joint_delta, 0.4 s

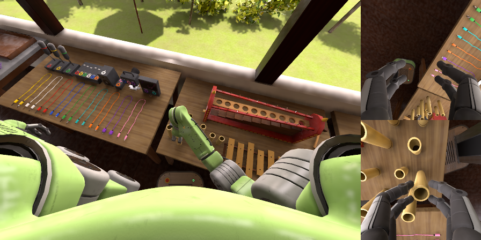R joints -35 -27 62 63 139 121 12, 372 8 168, -1 0 -100, -95 32 0, 29, tips 18 -21 147, 18 24 146, -18 24 146, -18 -24 146. L joints 66 -7 91 33 111 159 -127, 260 600 386, 0 0 -100, 99 15 0, 64, tips 18 40 147, 18 -39 146, -18 -39 146, -18 40 146. Torso joints 817. Base. Head 0 63. Camera 96 2 923, 45 0 -89, 0 -100 0

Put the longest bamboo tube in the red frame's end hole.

R500499500501501499501486t500508500i500494500m500494500r500506500 L500500500500500500500501t500500500i500500500m500500500r500500500 B500500500
